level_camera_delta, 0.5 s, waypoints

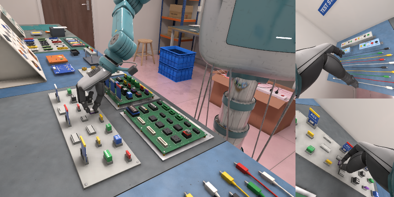R -166 326 532, -6 100 -3, -87 -6 -48, 0, tips 15 37 124, 17 57 126, 6 44 69. L 304 49 205, 0 100 0, 40 0 92, 96, tips 15 12 123, 21 -106 124, 4 -106 125. Base. Camera 356, 3 47 88, 100 -5 0

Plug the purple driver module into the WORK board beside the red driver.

R504495499t501510497i501490497m500500495 B500500500
